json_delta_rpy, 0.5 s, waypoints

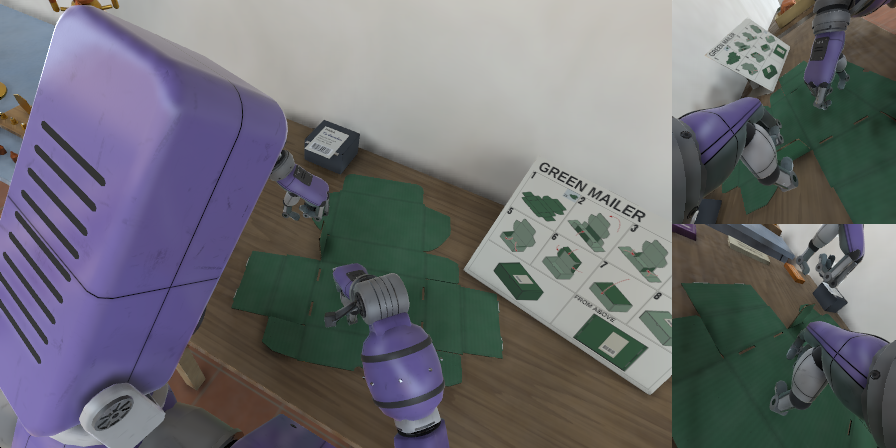R 478 -78 34, 0 0 -100, 71 71 0, 24, tips 16 19 107, 16 74 107, 6 44 74, -10 40 66. L 573 63 113, 0 -3 -100, -34 94 -3, 5, tips 16 -19 107, 20 -35 72, 6 -43 74, -10 -40 66. Base. Camera 88 -220 788, 58 26 -77, 48 -88 6

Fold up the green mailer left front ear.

{"right": {"position": {"x": -0.5, "y": 0.8, "z": -0.2}, "rotation": {"roll": 0.0, "pitch": 0.0, "yaw": -0.1}, "thumb": {"thumb_x": -0.1, "thumb_y": -0.2, "thumb_z": 0.1}, "index": {"index_x": -0.2, "index_y": 0.1, "index_z": 0.0}, "middle": {"middle_x": 0.0, "middle_y": 0.0, "middle_z": 0.1}, "ring": {"ring_x": 0.0, "ring_y": 0.0, "ring_z": 0.1}}, "left": {"position": {"x": 13.7, "y": -25.0, "z": 4.3}, "rotation": {"roll": -0.7, "pitch": -0.9, "yaw": 1.0}, "grip": 0.05, "thumb": {"thumb_x": -0.1, "thumb_y": -0.2, "thumb_z": -0.1}, "index": {"index_x": 0.1, "index_y": 0.0, "index_z": 0.7}, "middle": {"middle_x": 0.0, "middle_y": 0.1, "middle_z": 0.0}, "ring": {"ring_x": 0.0, "ring_y": 0.1, "ring_z": 0.0}}, "base": {"forward": 0.0, "left": 0.1, "turn_left": 0.0}}
